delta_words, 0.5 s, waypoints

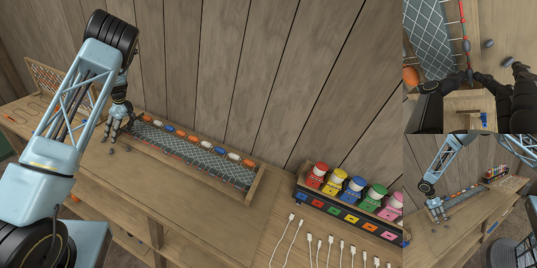R -355 777 924, 2 100 3, -64 3 -77, 13, tips 0 -20 175, 30 99 175, 0 16 176, -30 99 175. Base. Camera 878, 5 65 76, 100 -7 0

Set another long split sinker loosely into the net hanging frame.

R left 3 down 13 ccw 3 close 12t500533482i500504498m500453470r500502498 B500500500
